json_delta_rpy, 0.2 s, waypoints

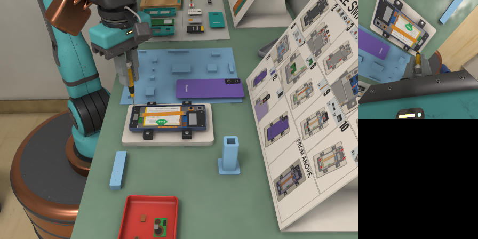R 359 -209 976, 1 0 -100, -36 -93 0, 15. Camera 679 -702 1364, -30 69 -66, 93 37 -3

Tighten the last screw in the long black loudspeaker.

{"arm": {"position": {"x": 0.2, "y": -0.8, "z": 3.2}, "rotation": {"roll": 0.0, "pitch": 0.1, "yaw": 0.5}, "grip": 0.00}}
